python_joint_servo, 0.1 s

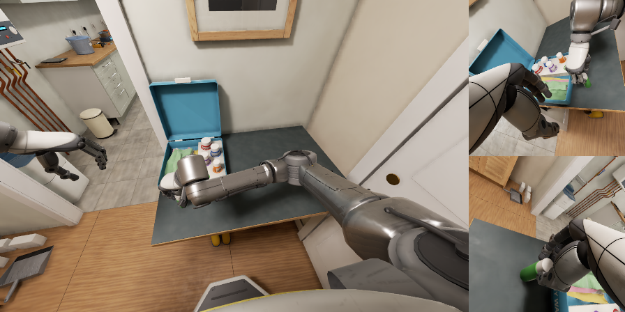R joints 57 21 -76 117 32 -71 39, 484 139 82, 10 -5 -99, 44 90 0, 20, tips 15 30 134, 26 65 135, 6 67 135, -11 44 66. L joints 68 104 -63 133 113 -46 -15, 490 337 284, 0 0 -100, -55 83 0, 48, tips 13 -19 134, 25 -83 135, 7 -83 135, -11 -83 131. Torso joints 782. Base. Head -12 46. Camera 134 -14 631, 68 -14 -72, -20 -98 0
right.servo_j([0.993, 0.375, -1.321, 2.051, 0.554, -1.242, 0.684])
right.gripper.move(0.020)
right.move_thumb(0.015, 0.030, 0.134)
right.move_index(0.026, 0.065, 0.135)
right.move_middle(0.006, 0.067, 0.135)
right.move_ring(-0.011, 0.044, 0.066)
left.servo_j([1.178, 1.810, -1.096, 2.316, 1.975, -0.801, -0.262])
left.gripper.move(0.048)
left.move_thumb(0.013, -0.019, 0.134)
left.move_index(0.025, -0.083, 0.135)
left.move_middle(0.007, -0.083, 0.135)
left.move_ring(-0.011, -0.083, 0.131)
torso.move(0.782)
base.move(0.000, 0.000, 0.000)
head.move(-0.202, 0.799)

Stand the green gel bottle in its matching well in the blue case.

right.servo_j([0.995, 0.375, -1.320, 2.053, 0.557, -1.244, 0.684])
right.gripper.move(0.005)
right.move_thumb(0.016, 0.044, 0.131)
right.move_index(0.024, 0.058, 0.133)
right.move_middle(0.006, 0.061, 0.133)
right.move_ring(-0.011, 0.045, 0.063)
left.move_middle(0.006, -0.083, 0.135)
